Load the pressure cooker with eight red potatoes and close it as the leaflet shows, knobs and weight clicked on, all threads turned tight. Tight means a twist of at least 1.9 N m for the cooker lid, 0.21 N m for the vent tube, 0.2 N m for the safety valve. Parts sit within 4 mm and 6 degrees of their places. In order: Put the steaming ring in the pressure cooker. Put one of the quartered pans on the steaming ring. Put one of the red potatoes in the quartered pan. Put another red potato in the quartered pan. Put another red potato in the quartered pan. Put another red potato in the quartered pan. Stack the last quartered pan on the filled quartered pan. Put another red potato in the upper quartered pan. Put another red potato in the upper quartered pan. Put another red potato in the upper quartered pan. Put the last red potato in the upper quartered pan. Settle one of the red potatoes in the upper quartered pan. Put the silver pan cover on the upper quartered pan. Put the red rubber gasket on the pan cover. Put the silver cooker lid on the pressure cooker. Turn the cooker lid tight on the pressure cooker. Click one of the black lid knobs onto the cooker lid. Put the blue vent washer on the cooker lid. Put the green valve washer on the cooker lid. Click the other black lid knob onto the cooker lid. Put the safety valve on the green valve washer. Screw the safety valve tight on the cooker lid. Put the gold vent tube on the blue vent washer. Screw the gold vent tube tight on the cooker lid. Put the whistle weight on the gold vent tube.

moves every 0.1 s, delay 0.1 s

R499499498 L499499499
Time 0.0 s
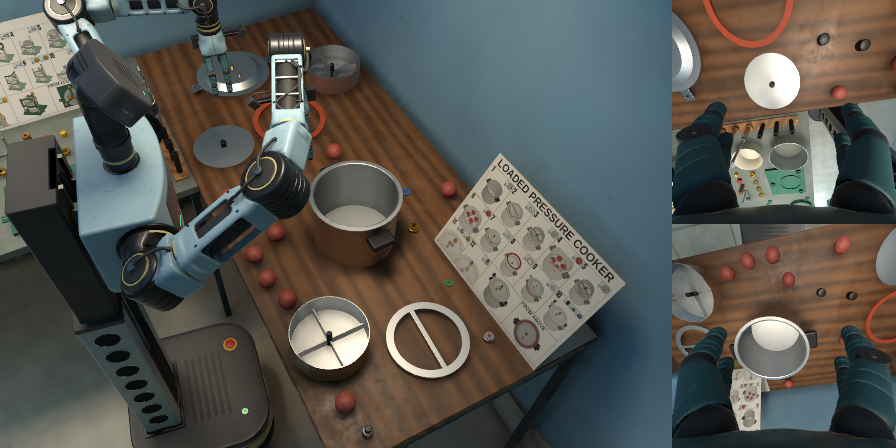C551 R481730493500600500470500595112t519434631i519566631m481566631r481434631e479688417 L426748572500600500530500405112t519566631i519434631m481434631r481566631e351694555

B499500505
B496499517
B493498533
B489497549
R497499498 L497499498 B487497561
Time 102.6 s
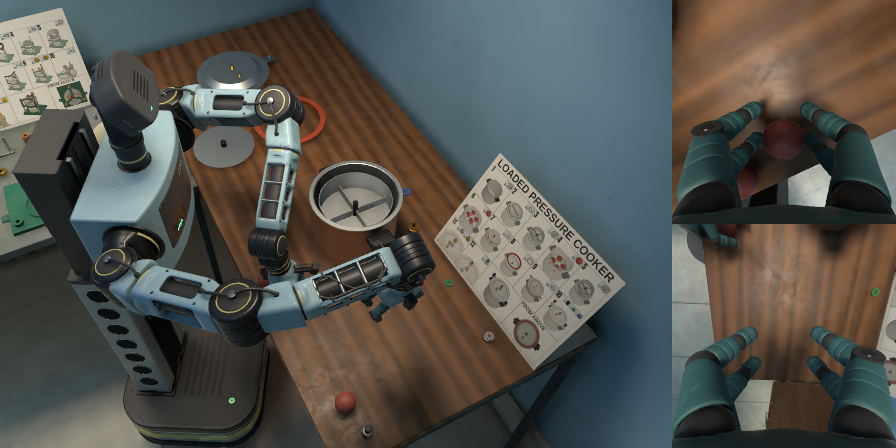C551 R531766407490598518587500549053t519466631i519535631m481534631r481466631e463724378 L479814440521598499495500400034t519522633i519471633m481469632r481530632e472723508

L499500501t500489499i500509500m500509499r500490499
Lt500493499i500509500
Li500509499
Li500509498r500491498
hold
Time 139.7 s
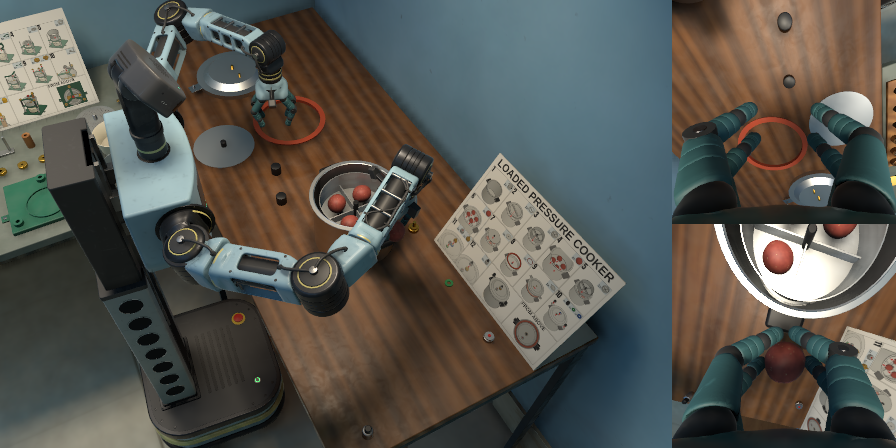C551 R534767464487598512569500573004t519492631i519512632m481530633r481472632e498726396 L463772556500600500400500491053t519534631i519466631m481466631r481535631e399726596

R477496564501470502500
R481501552502475501500e504498550
R485505538501482501500
R491505521501489500500
hold
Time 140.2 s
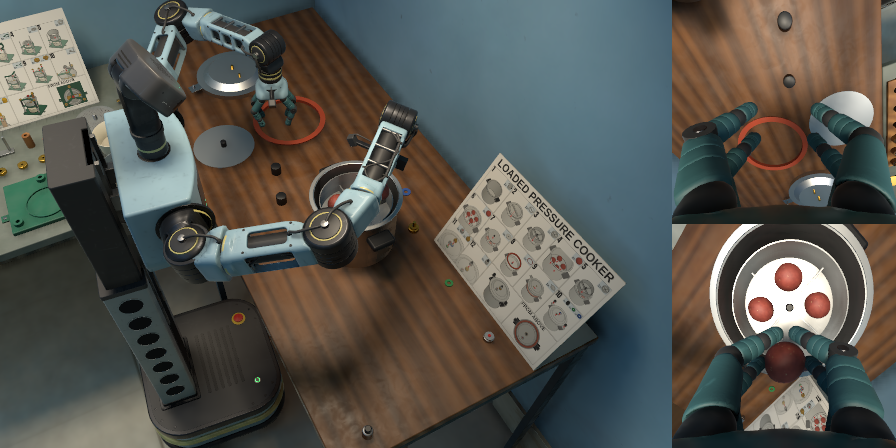C551 R526765489481598506534501594004t519492631i519512632m481530633r481472632e501725418 L463772556500600500400500491053t519534631i519466631m481466631r481535631e399726596

hold
R500500499
hold
hold
R500514498
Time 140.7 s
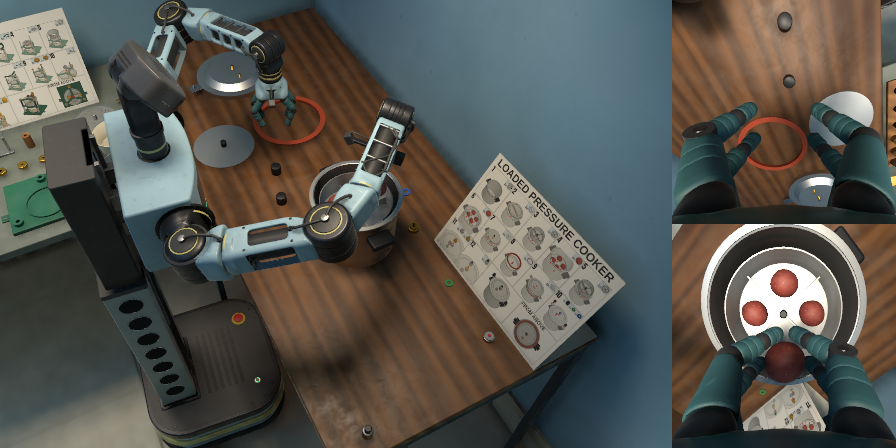C551 R525766492480598506530500595004t519492631i519512632m481530633r481472632e501725421 L463772556500600500400500491053t519534631i519466631m481466631r481535631e399726596

R501529497
R501543497
R500549497
R500547498e502519496
R499543499e501516497
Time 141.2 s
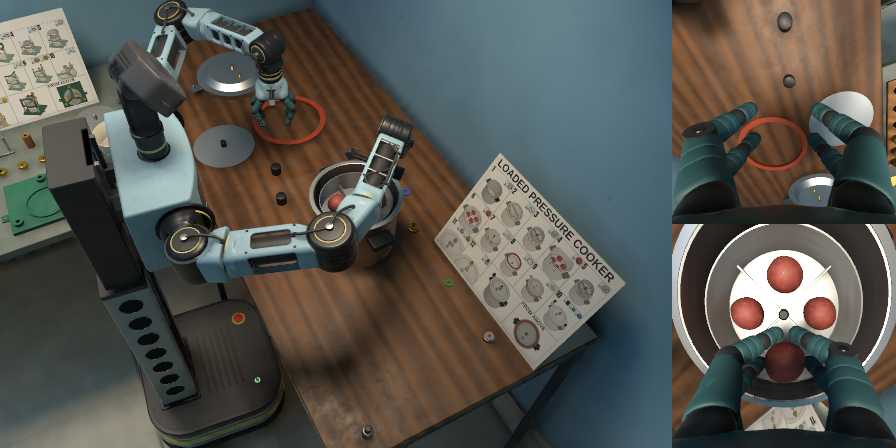C551 R525780491480598506530500595004t519492631i519512632m481530633r481472632e502731420 L463772556500600500400500491053t519534631i519466631m481466631r481535631e399726596

R499531499
R499522499
R499511499
hold
hold
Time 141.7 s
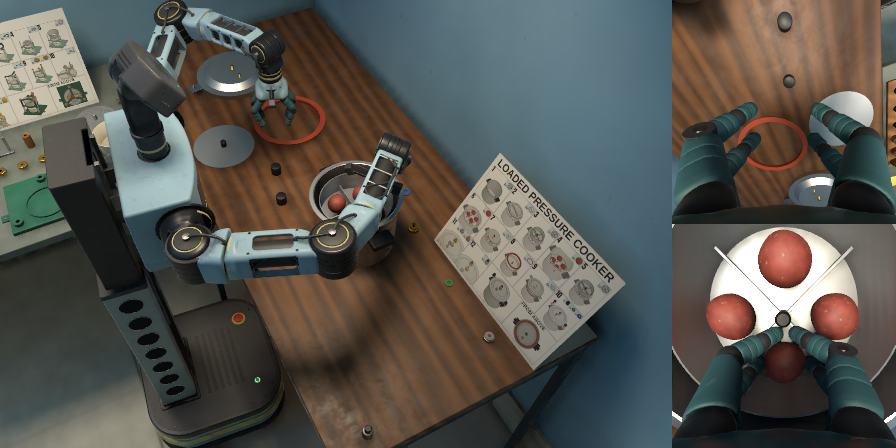C551 R525791491481598506530500595004t519492631i519512632m481530633r481472632e503736419 L463772556500600500400500491053t519534631i519466631m481466631r481535631e399726596

Ri500492498
Ri500490497
hold
Ri500498499m500508500r500490500
Ri500502500m500511500r500489500
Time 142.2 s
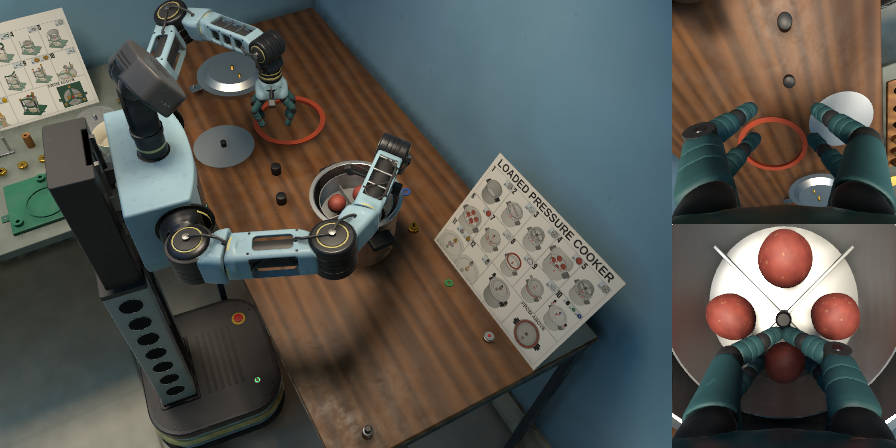C551 R525791491481598506530500595000t519492631i519505630m481530632r481472632e503736419 L463772556500600500400500491053t519534631i519466631m481466631r481535631e399726596

Rm500512500r500488500
Rm500505499r500495499
Rm500500499r500501499
Rm500497498r500504499
Rm500495498r500503500
Rm500497499
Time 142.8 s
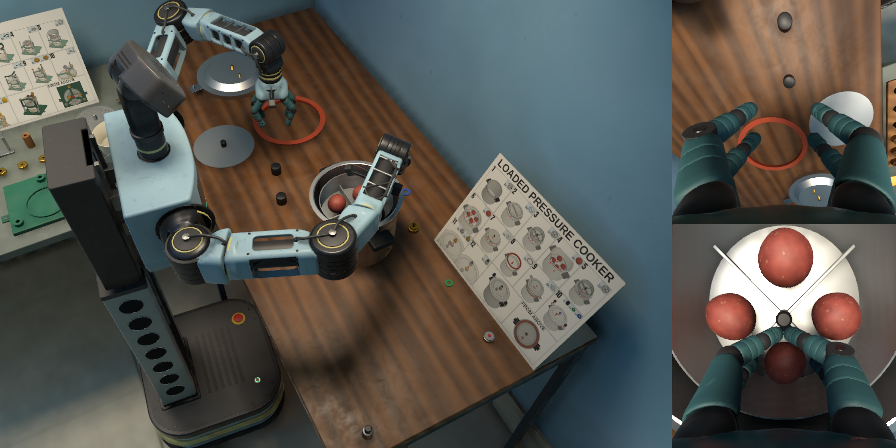C551 R525792491481598506530500595000t519492631i519508631m481537632r481463631e503736419 L463772556500600500400500491053t519534631i519466631m481466631r481535631e399726596

Rm500500501
Rm500501501
hold
Rm500501500
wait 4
R499500498
hold
hold
hold
R500482498t500489501i500514501m500488500r500512500
R498463499t500473501i500527501m500499500r500501500
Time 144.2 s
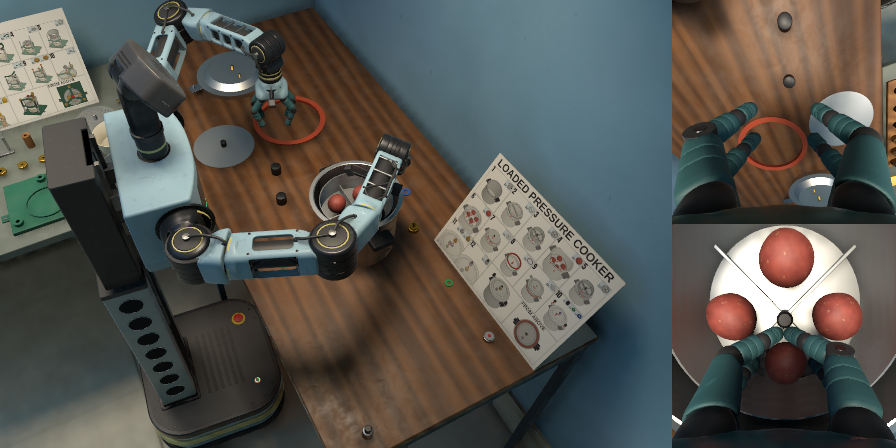C551 R525792491481598506530500595000t519492631i519508631m481536631r481465631e503736418 L463772556500600500400500491053t519534631i519466631m481466631r481535631e399726596

R492442501499500495500t500475500i500525500
R484434505497500491500t500484499e495465504
R476444507495500485500
R472461508495500483500
R478480506496500487500
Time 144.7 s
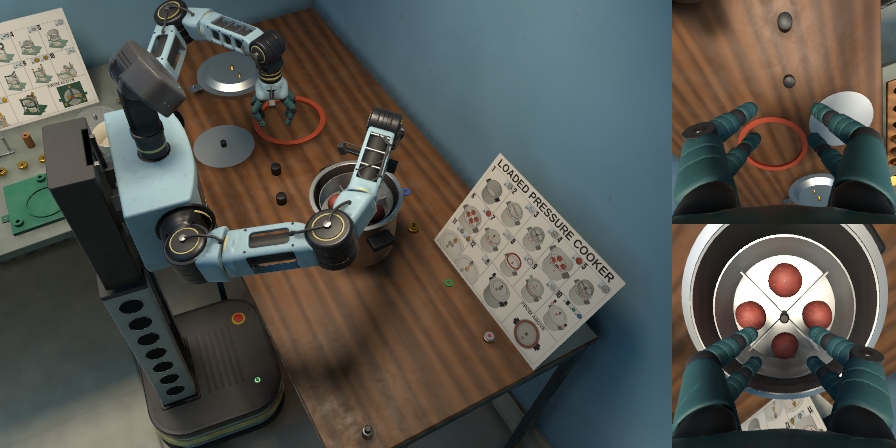C551 R522772492489599503530500595052t519466631i519534631m481534631r481466631e501726419 L463772556500600500400500491053t519534631i519466631m481466631r481535631e399726596

hold
R496497500
hold
hold
hold
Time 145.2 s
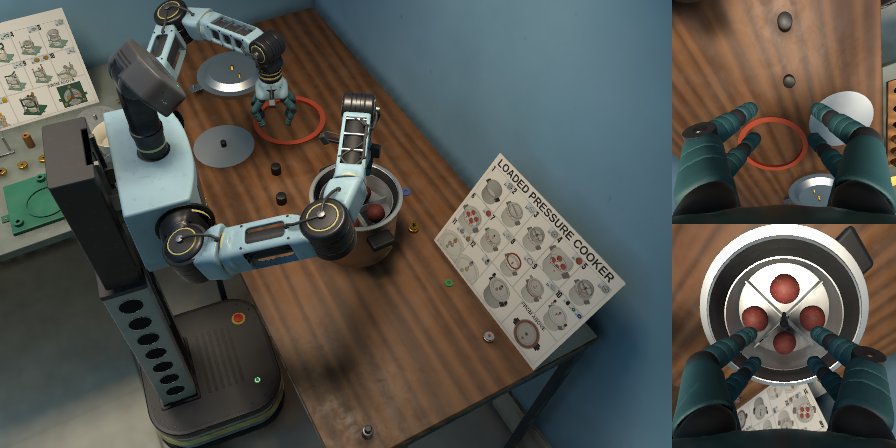C551 R517767494501600500530500595053t519465631i519535631m481534631r481466631e500721420 L463772556500600500400500491053t519534631i519466631m481466631r481535631e399726596

R498499500500491500500m500501500r500499500
R497499500499481499500
R496499500499470498500
R496499500498462498500
R495498500498457498500e500501503
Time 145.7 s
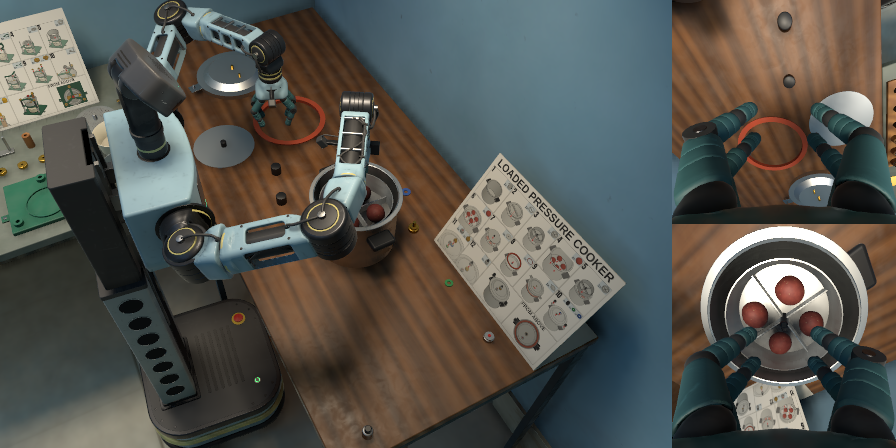C551 R516766494502600499508501600053t519465631i519535631m481535631r481465631e500722420 L463772556500600500400500491053t519534631i519466631m481466631r481535631e399726596

R495498501498455498500e499498502
R495498501498455498500
R495498501497455498500
R495498500497455498500
R495499500496455498500
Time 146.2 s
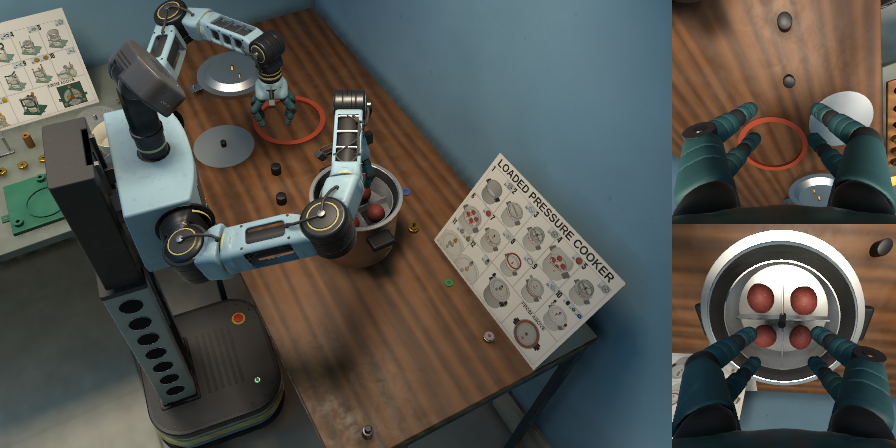C551 R514766495505600498447505585053t519465631i519535631m481535631r481465631e500722421 L463772556500600500400500491053t519534631i519466631m481466631r481535631e399726596

R495499500496455498500
R495499500495456498500e500500505
R495498501495456498500e499498503
R494498501495455498500e499497503
R494498501495455499500
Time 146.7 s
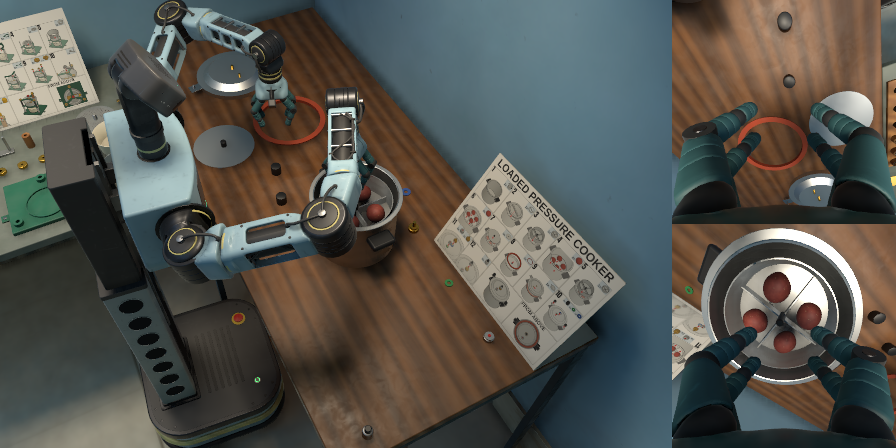C551 R513765495510599497407510536053t519465631i519535631m481535631r481465631e501722422 L463772556500600500400500491053t519534631i519466631m481466631r481535631e399726596

R495498500494455499500
R495498500493456499500
R495499500493456499500
R495499500493455499500e500500504
R495499501493455499500e499497503
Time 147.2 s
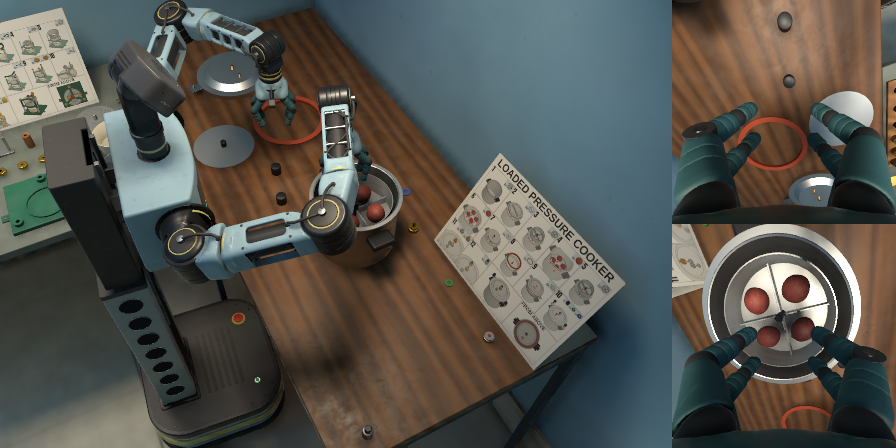C551 R511765496514599495405512472053t519465631i519535631m481535631r481465631e500722423 L463772556500600500400500491053t519534631i519466631m481466631r481535631e399726596

R495498501492455499500
R495498500492456499500
R495498500491456500500
R495499500492458500500
R495501500492464500500
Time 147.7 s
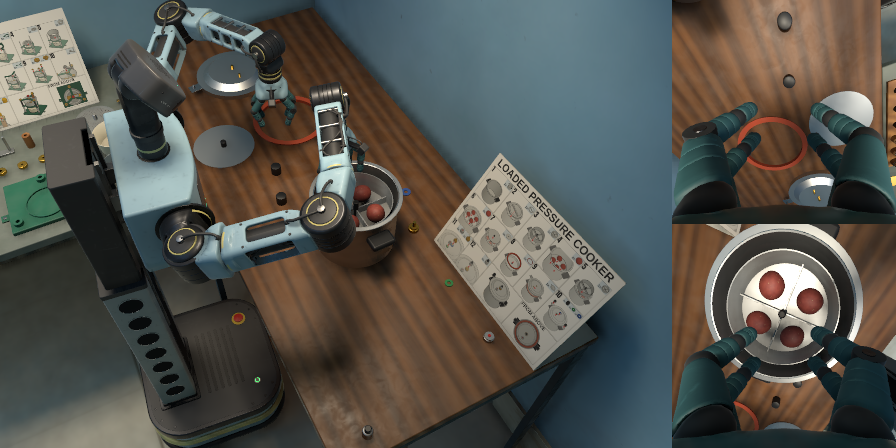C551 R509764497518598494441506419053t519465631i519535631m481535631r481465631e500722424 L463772556500600500400500491053t519534631i519466631m481466631r481535631e399726596

R496502500494471500500
R498502499496482500500
R499501499
hold
hold
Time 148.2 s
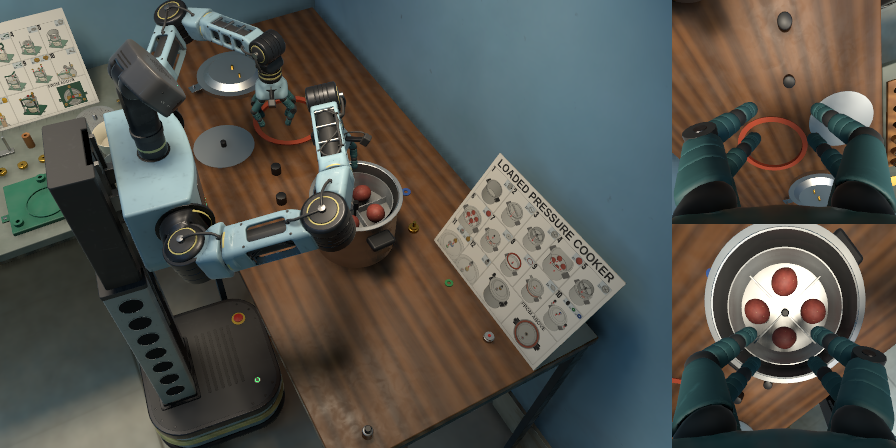C551 R508765497520598493470500405053t519465631i519535631m481535631r481465631e500722425 L463772556500600500400500491053t519534631i519466631m481466631r481535631e399726596

R499500499
hold
Rt500513501i500492501m500501500r500499500
Rt500510502i500495502
Rt500510502i500495502
Rt500512500i500495501
Rt500513499i500493501
Rt500514498i500492500
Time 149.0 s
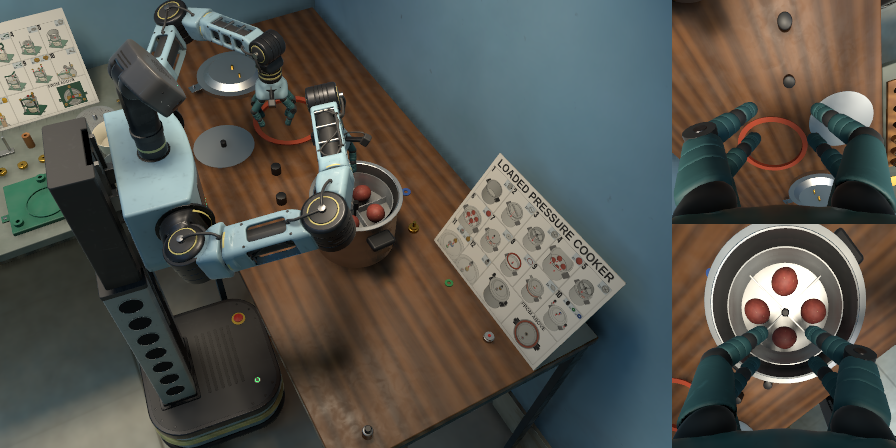C551 R508765497520598493470500405034t519478633i519529633m481535631r481465631e500722425 L463772556500600500400500491053t519534631i519466631m481466631r481535631e399726596

Ri500492500
Ri500491499
Rt500501500i500491499
Ri500491499
Ri500492499
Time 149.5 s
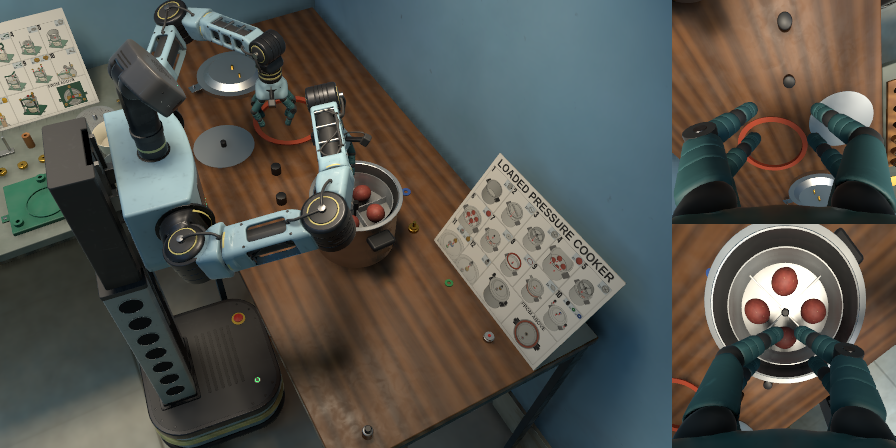C551 R508765497520598493470500405009t519492631i519517632m481535631r481465631e500722425 L463772556500600500400500491053t519534631i519466631m481466631r481535631e399726596

Ri500494499
hold
hold
R499513498
R499527498e502508499
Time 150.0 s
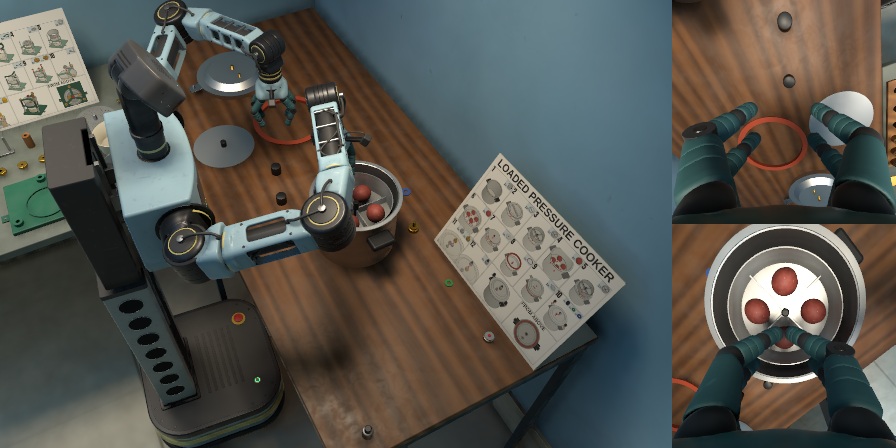C551 R508765497520598493470500405001t519492631i519509631m481535631r481465631e500722425 L463772556500600500400500491053t519534631i519466631m481466631r481535631e399726596

R499542498
R499548499
R499549499
R499544499
R499533498
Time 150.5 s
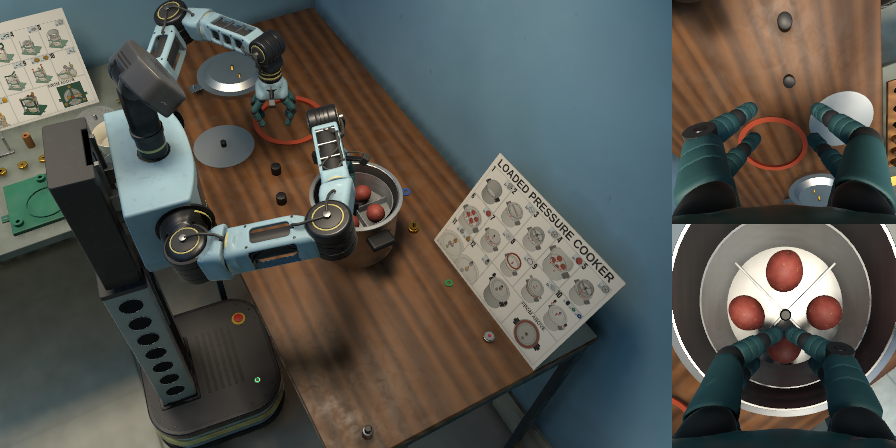C551 R508783497520598493470499405001t519492631i519509631m481536631r481465631e502728425 L463772556500600500400500491053t519534631i519466631m481466631r481535631e399726596

R499522498
R499512498
hold
hold
hold
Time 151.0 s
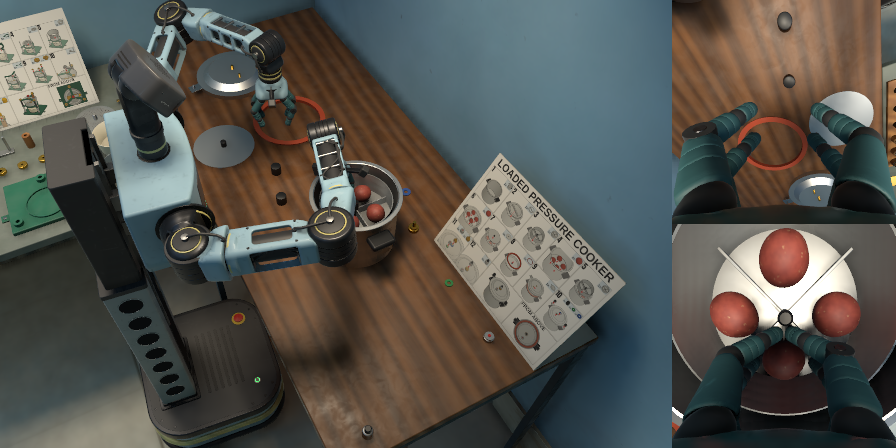C551 R508790497520598493470500405001t519492631i519509631m481536631r481465631e502733424 L463772556500600500400500491053t519534631i519466631m481466631r481535631e399726596

hold
Rm500490500r500510500
hold
Rm500490500r500510500
Rm500492500r500508500
Rm500489499r500511499
Rr500511498
Rm500490498
R500500499
hold
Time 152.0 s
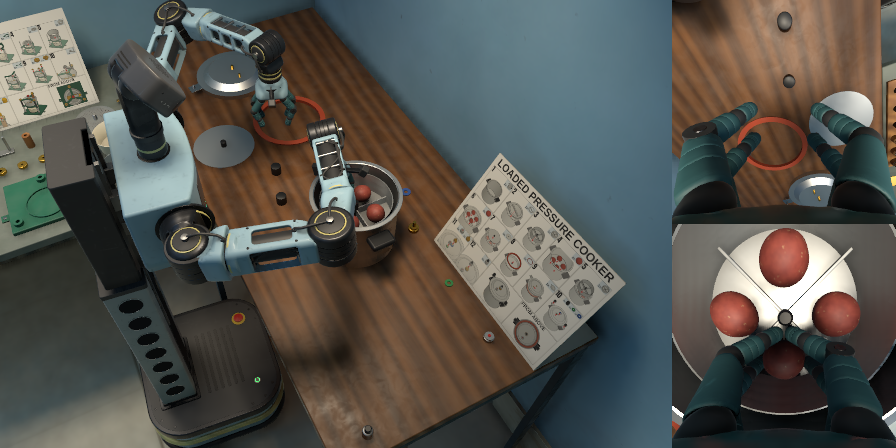C551 R508790497520598493470500405001t519492631i519509631m481529632r481471632e502733424 L463772556500600500400500491053t519534631i519466631m481466631r481535631e399726596

hold
hold
R498498499
R497496499
R497498498
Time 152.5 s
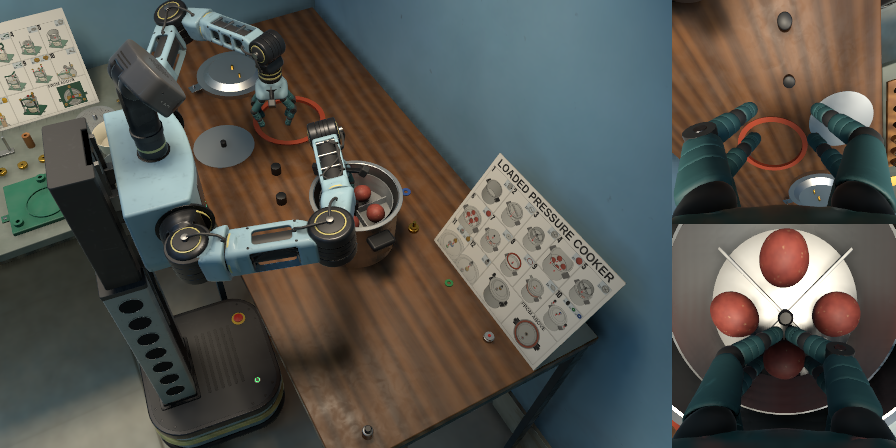C551 R508790497520598493470500405001t519492631i519509631m481529632r481471632e502733424 L463772556500600500400500491053t519534631i519466631m481466631r481535631e399726596

R497501498
hold
R499502499
hold
hold
Rm500510500r500490500
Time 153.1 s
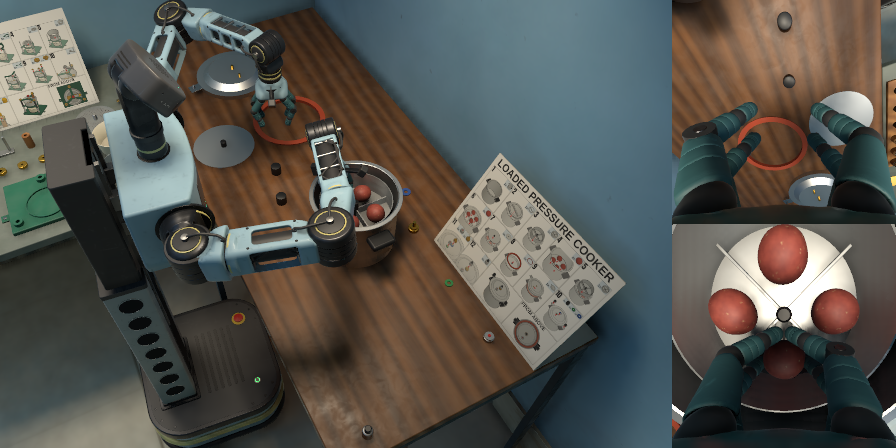C551 R508790497520598493470500405001t519492631i519509631m481529632r481471632e502733424 L463772556500600500400500491053t519534631i519466631m481466631r481535631e399726596

Rm500511500r500489500
Rm500512500r500488500
Rm500505500r500494500
Rm500499499r500500499
Rm500496499r500504499
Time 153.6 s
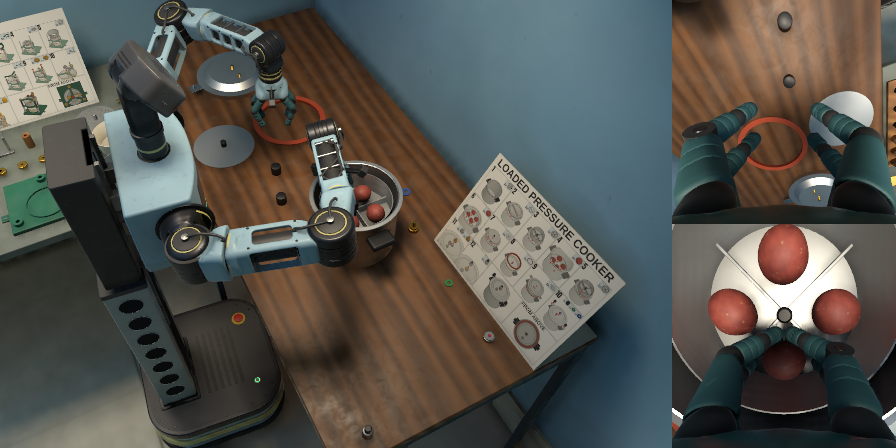C551 R508791497520598493470500405001t519492631i519509631m481539632r481461632e502733424 L463772556500600500400500491053t519534631i519466631m481466631r481535631e399726596

Rr500505499
Rr500503500
Rr500501500
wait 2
R499482499t500479500i500520500m500493500r500506500
R500464498t500474500i500526500m500498500r500501500
R507444496502500504500e497476495
R515437494503500510500m500502500
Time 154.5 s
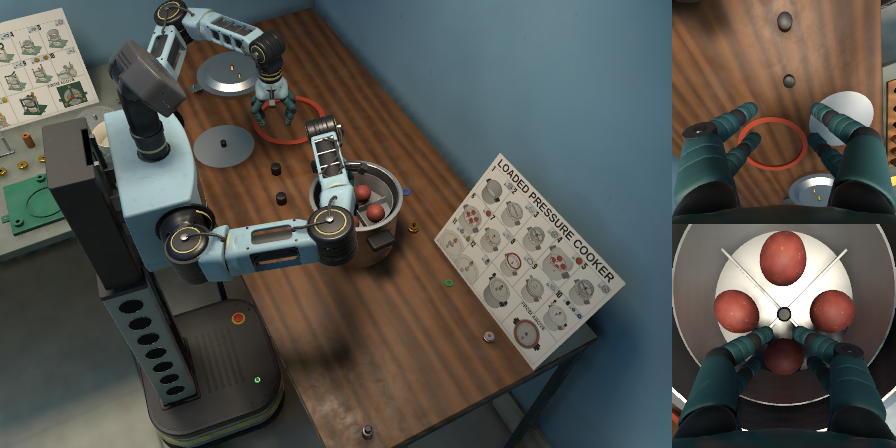C551 R508786497520598493470500405029t519476632i519522632m481533631r481467631e502731424 L463772556500600500400500491053t519534631i519466631m481466631r481535631e399726596

R524446492505500515500
R527462490506500517500r500499500
R521480492504500513500
hold
hold
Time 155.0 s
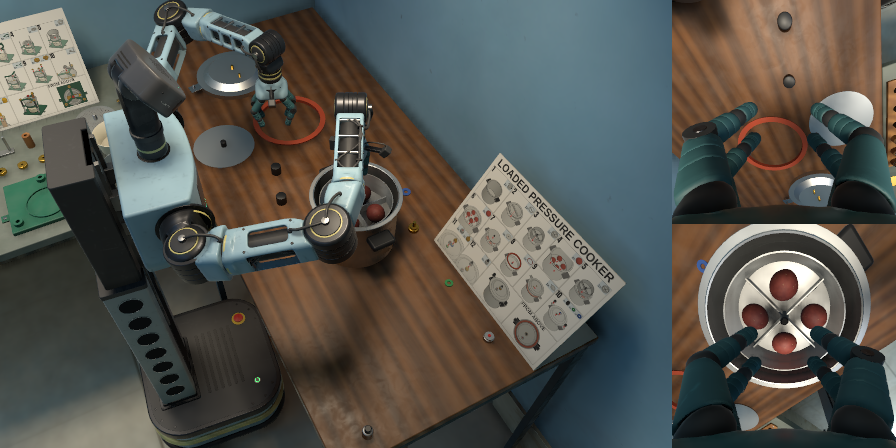C551 R516767494502600500470500405052t519466631i519534631m481534631r481466631e501726420 L463772556500600500400500491053t519534631i519466631m481466631r481535631e399726596

R500499499
hold
hold
R498500483500505500500 L492504503500491501500t500489500i500511500m500510500r500489500
R496500466500511500500 L483510507499480502500t500495499i500508499m500508499r500492499
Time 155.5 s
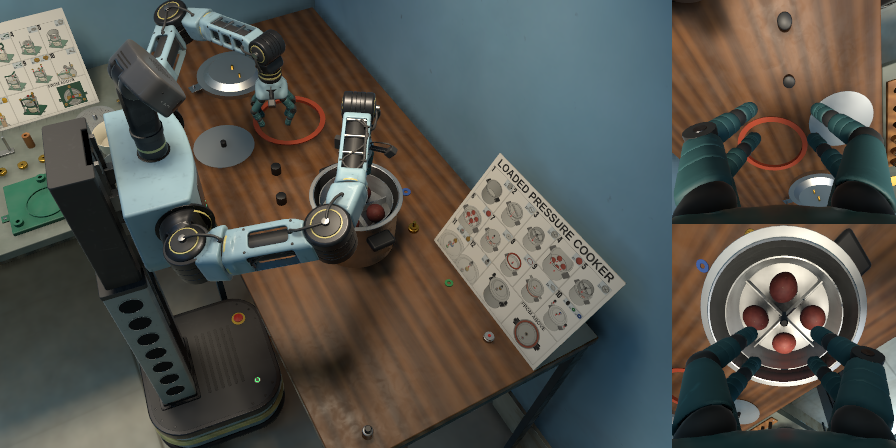C551 R517766494500600500470500405053t519466631i519535631m481534631r481466631e501726421 L463772556500600500400500491053t519534631i519466631m481466631r481535631e399726596

R494500445500518500500 L472516512499468504500t500497500i500504500m500504500r500496500
R493499432500522500500e491503434 L466520515499460505500t500496500i500505500m500505500r500495500
R492499423500525500500 L463523517500456506500t500492499i500511498m500511498r500489498
R492500420500526501500 L462524518501454507500t500496500i500504500m500504500r500496500
R492500419500527501500 L461524519502454507500t500494499i500510498m500510498r500490498
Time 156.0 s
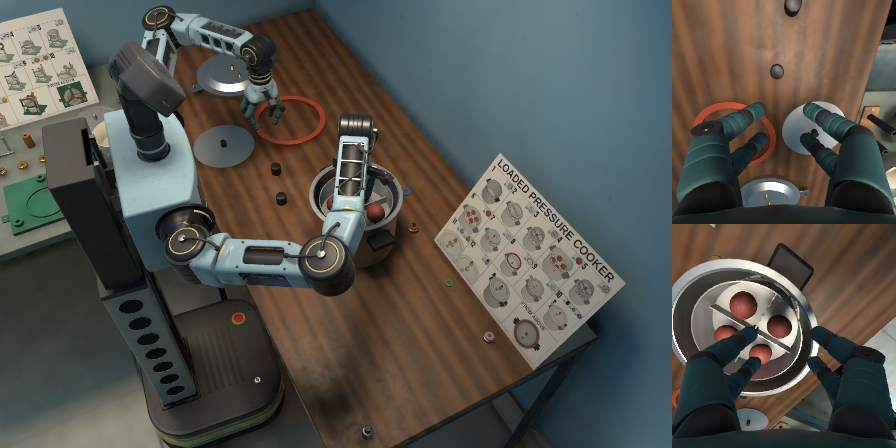C551 R515766474501600500449501414053t519466631i519535631m481534631r481466631e499727400 L453779561496600497413495451033t519525631i519476631m481476631r481524631e387732597

R492500419499527501500 L461524519502454508500t500501501i500498501m500497501r500502501
R492500419499527501500 L461524519503454508500i500497501
R492500419499527501500 L461524519503454508500
R492500421499526501500 L461523520504454509500
R492500425499525501500 L461524520505455509500m500499500e464516484
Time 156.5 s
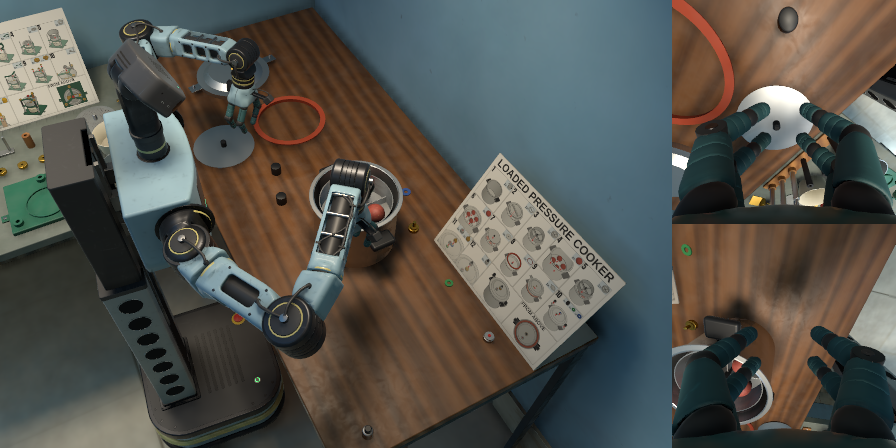C551 R512766441501600501420502439053t519466631i519535631m481535631r481466631e484732372 L437789569488599494463490408029t519523631i519478631m481477631r481522631e370740594

R493499437499521501500 L461524519506455509500r500501500e466515482
R494500452498516501500 L463525519507457509500e469514482
R496499471 L469525516506464508500
R498500486 L476525513505472507500
R499500496499502500500 L486518507503484504500
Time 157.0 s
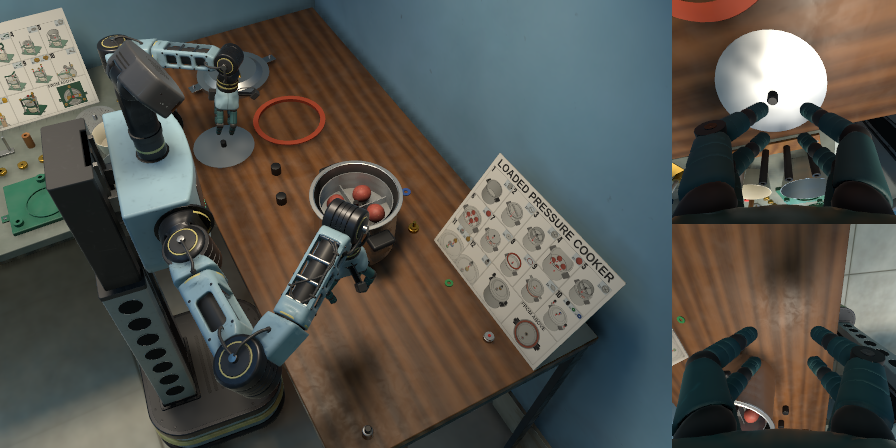C551 R509766417500600501407501463053t519466631i519535631m481535631r481466631e467736358 L421799577480598491526496403031t519524631i519477631m481476631r481523631e356746587

R500500499 L493510503502492502500
hold
R499499499500500500500
L499499500
hold
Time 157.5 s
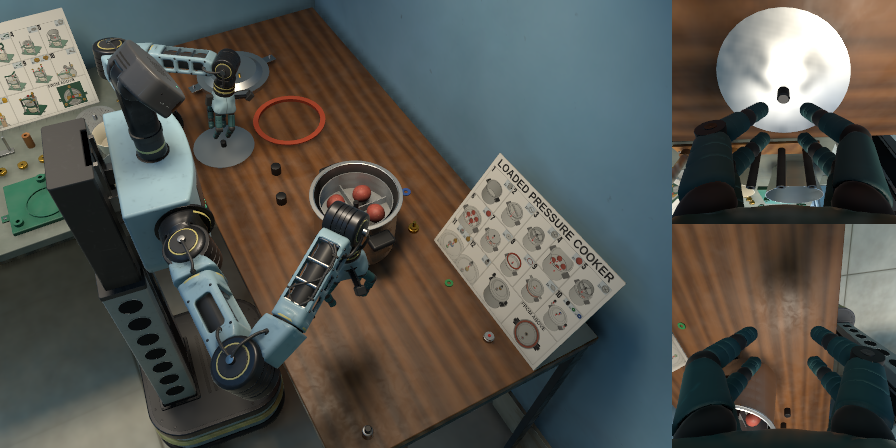C551 R509766416500600500406500465053t519466631i519535631m481535631r481466631e466737358 L418804579478597491540500408031t519524631i519477631m481476631r481523631e354747585

hold
L499501500
L499504499
L495516498
L491527496
L489532496e494502495
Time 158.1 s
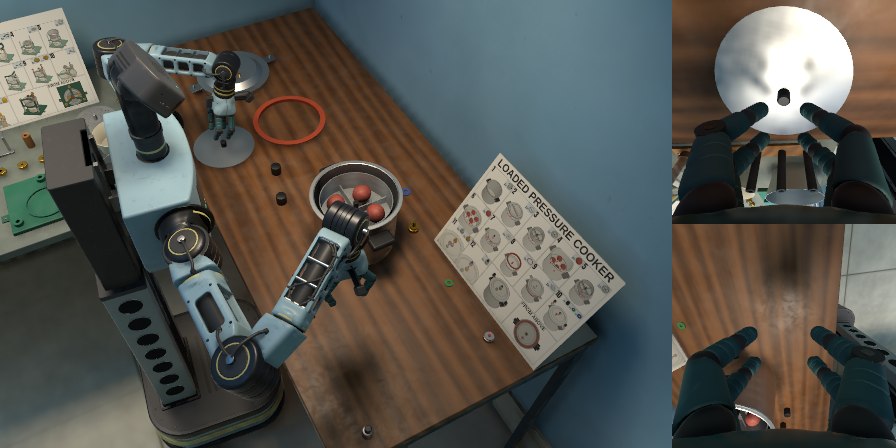C551 R509766416500600500406500465053t519466631i519535631m481535631r481466631e466736358 L417806579478597491539500408031t519524631i519477631m481476631r481523631e354746585

L491529496
L494519498
hold
hold
L499500499
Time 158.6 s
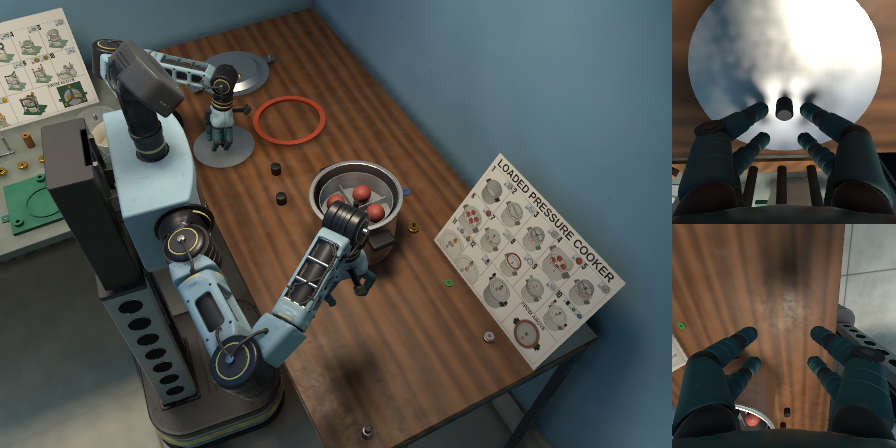C551 R509766416500600500406500465053t519466631i519535631m481535631r481466631e466736358 L415816578478597491539500408031t519524631i519477631m481476631r481523631e352747584

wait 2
Lt500495500i500505500m500505500r500495500
hold
Lt500495500i500505500m500505500r500495500
Lt500495500i500505500m500505500r500495500
Lt500495500i500505500m500505500r500495500
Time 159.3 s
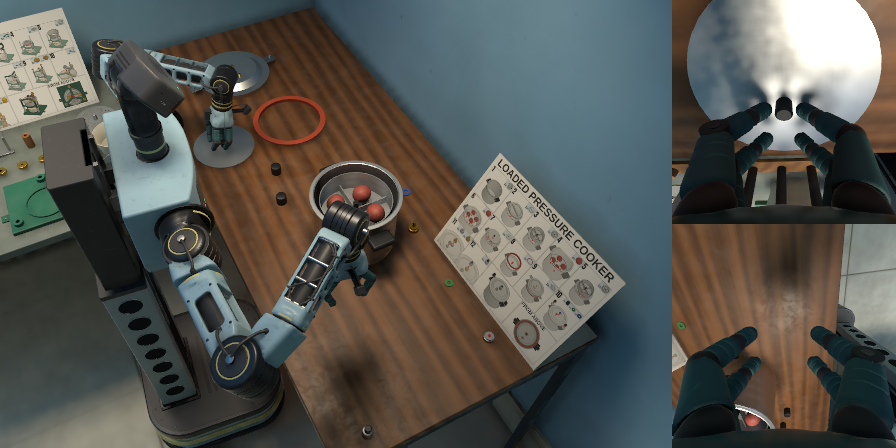C551 R509766416500600500406500465053t519466631i519535631m481535631r481466631e466736358 L415816578478597491539500408022t519519631i519481631m481481631r481519631e352747584

Lt500495500i500505500m500505500r500495500
Li500505500m500505500r500495500
Lt500500499i500500499m500505500r500495500
Lt500500499i500500499m500505500r500495500
Lm500505500r500495500
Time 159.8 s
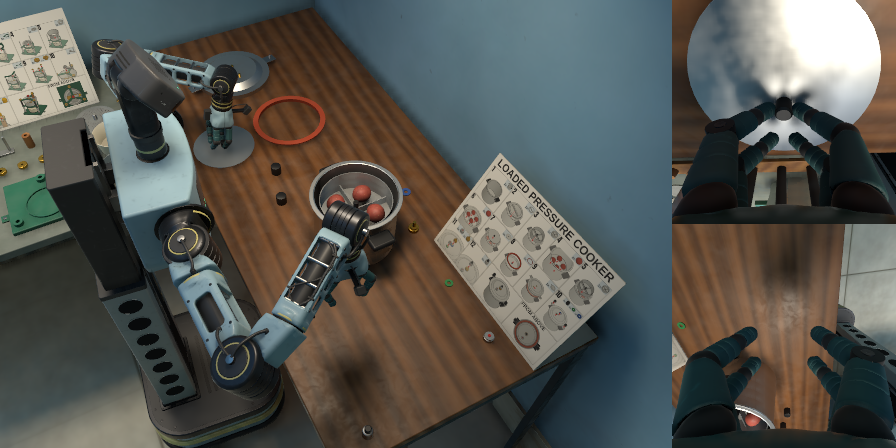C551 R509766416500600500406500465053t519466631i519535631m481535631r481466631e466736358 L415816578478597491539500408015t519515632i519484632m481487631r481512631e352747584

Lm500505500r500495500
Lm500505500r500495500
Lt500495498i500508497m500507497r500493497
Lt500484493i500525489m500522487r500478487
Lt500475487i500537477m500534474r500467474
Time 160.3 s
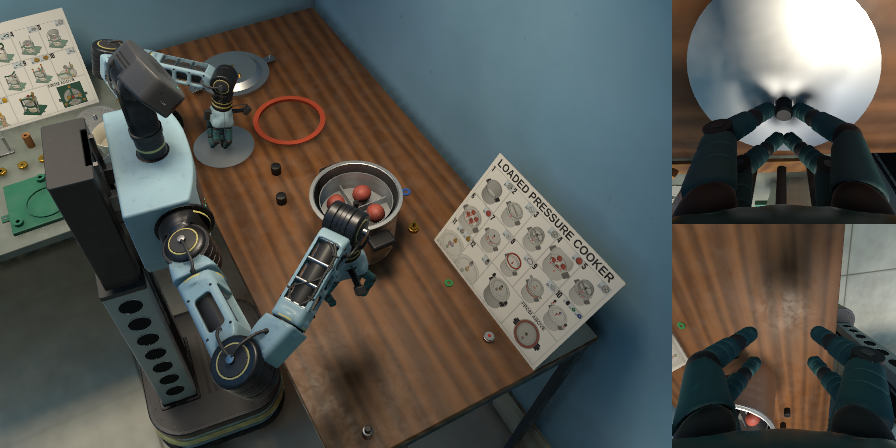C551 R509766416500600500406500465053t519466631i519535631m481535631r481466631e466736358 L415816578478597491539500408014t519515631i519485631m481494631r481506631e352747584

Lt500476487r500467474
L501491499t500475486i500536476m500533474r500467474
L504477497
L514463490500498499500t500476487
L529455481500495500500m500534474
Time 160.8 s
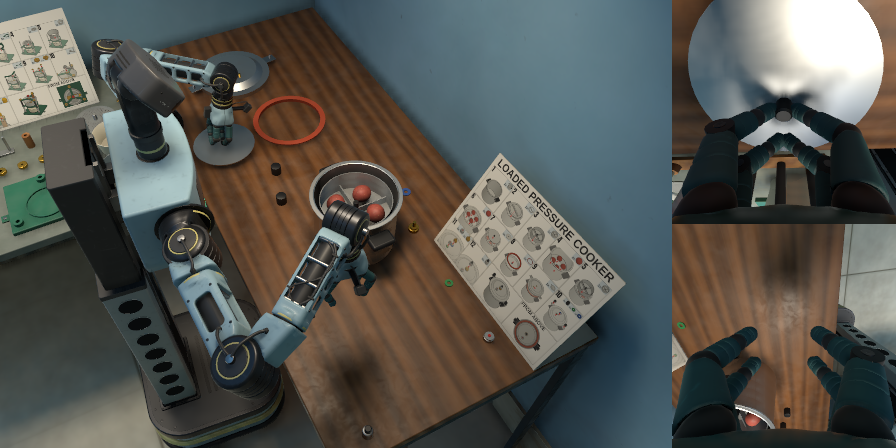C551 R509766416500600500406500465053t519466631i519535631m481535631r481466631e466736358 L416812577478597491540500408011t519513630i519486630m481495630r481505630e352747584

L543453471500493500500t500474485i500539472m500536470r500465470
L552454463500492500500
L555455457500491500500
L555455453500491499500
R499500499 L554455451500490499500e576466514
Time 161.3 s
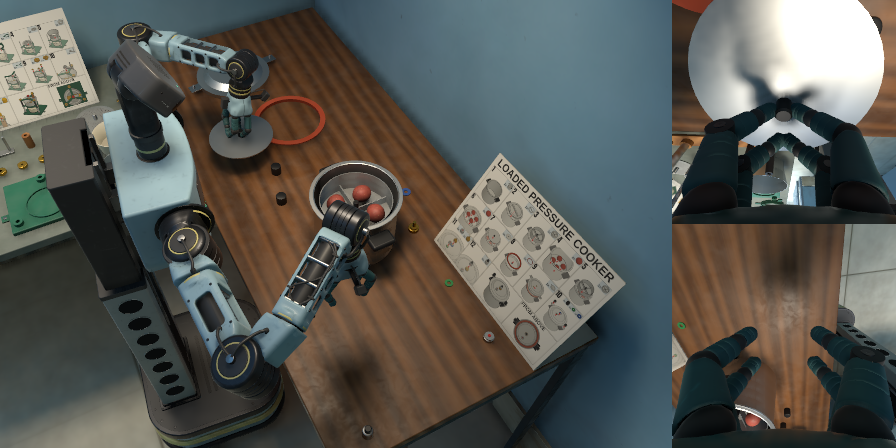C551 R509766416500600500406500465053t519466631i519535631m481535631r481466631e466736358 L434793564479597490548501413011t519513629i519486630m481495630r481504630e370741594

L553455450499490499500e575462505
L553455450499490499500
L553456450499490500500
L555459449499490499500
L556465448499490499500
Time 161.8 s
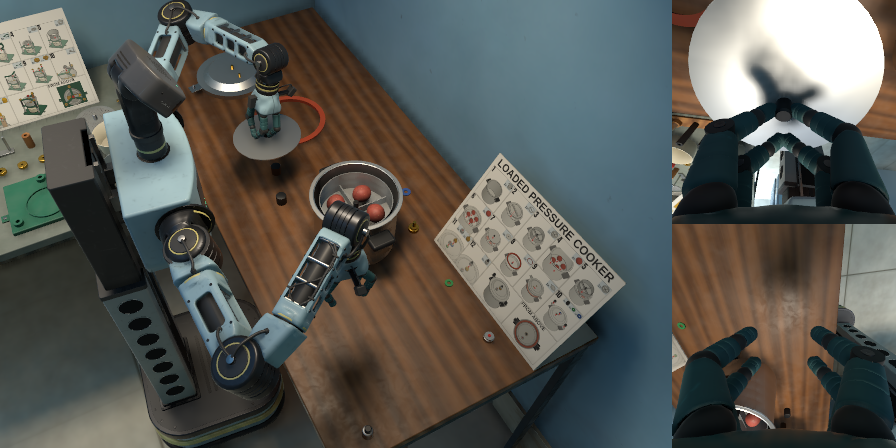C551 R509766416500600500406500465053t519466631i519535631m481535631r481466631e466736358 L456775544481597487560501420011t519513629i519486630m481495630r481504630e401726596

L558475446499490499500e567473467
L560485444499489499500e566478460
L561493443499489499500e564484454
L562497442499488499500e561491449
L562498442499488499500e557497445
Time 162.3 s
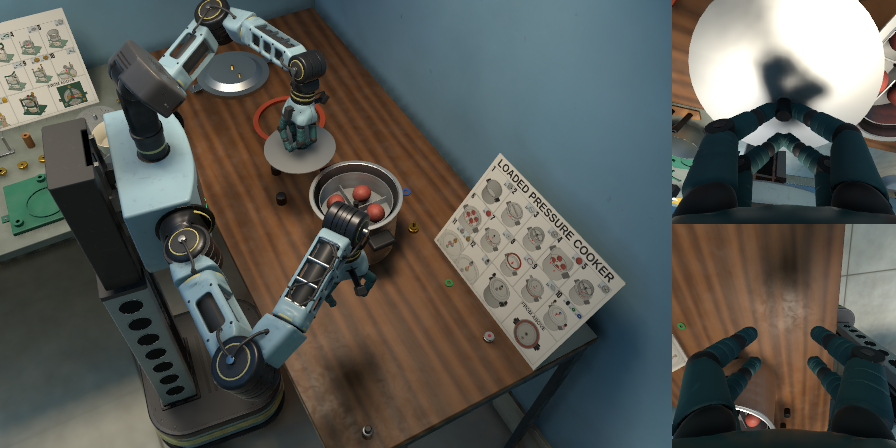C551 R509767416500600500406500465053t519466631i519535631m481535631r481466631e466736358 L481767522482597484570501429011t519513629i519486630m481495630r481504629e429715582

L562498443499488498500e552500440
L560499445500489498500e546503436
L556499448500490498500
L549500454499491498500
L539502463499492498500
